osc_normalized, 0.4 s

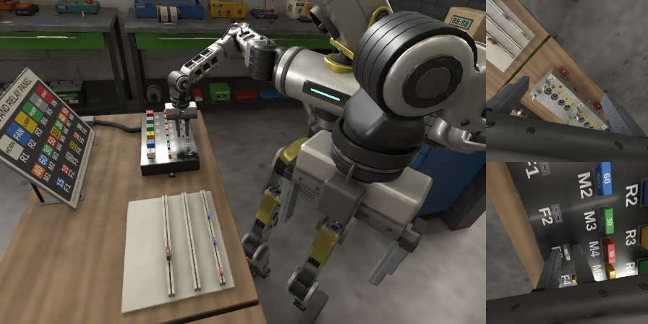R 136 -509 44, 0 0 -100, 83 -55 0, 20. L 464 192 368, 0 0 -100, 0 100 0, 110. Base. Camera 695 229 634, -62 -48 -62, -65 75 8

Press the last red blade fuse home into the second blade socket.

[-0.001, 0.001, 0.019, 0.000, 0.000, 0.000, 0.63, 0.000, 0.000, 0.000, 0.000, 0.000, 0.000, -1.00, 0.000, 0.000, 0.000]
